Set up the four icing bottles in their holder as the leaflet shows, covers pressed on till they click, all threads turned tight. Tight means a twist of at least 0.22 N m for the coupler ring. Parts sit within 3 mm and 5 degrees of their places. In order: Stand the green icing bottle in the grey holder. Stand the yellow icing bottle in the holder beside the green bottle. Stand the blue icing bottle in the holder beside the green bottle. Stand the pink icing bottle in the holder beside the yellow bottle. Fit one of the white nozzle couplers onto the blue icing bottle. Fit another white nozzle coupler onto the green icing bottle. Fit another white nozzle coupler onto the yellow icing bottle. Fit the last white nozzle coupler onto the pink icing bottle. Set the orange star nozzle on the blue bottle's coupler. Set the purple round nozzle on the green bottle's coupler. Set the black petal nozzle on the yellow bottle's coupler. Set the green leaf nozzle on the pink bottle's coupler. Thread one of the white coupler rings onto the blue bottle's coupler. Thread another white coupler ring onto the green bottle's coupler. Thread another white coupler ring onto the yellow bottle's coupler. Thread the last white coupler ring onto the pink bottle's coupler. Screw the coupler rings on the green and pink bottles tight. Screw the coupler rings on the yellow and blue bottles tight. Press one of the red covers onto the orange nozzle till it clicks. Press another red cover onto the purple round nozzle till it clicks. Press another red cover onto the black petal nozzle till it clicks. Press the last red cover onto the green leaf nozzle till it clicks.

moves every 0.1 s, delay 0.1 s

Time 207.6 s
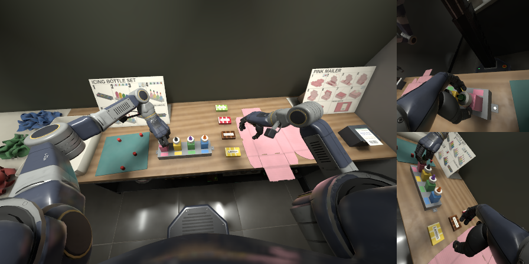C554 R554621342500600500435500576049t515515624i524578625m506578625r490541566l478539560e609599261 L451644345500600500433500575041t515481624i523425625m507424626r490460565l478460558e400577302

R473501501500482500500
R473501501500482501500 Ll500501501
R473501501500482501500e497493526 Ll500501501
R473501501500482500500
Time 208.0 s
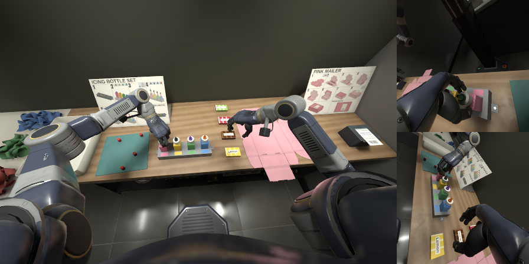C554 R542621343500600500417500555049t515515624i524578625m506578625r490541566l478539560e608598271 L451644345500600500433500575041t515481624i523425625m507424626r490460566l478461559e400577302

R472501501500481500500
R472502500500481500500 L500501498500499500500
R473502501501482500500 L499502498500495500500
R473502501501482501500 L499502498500478501500
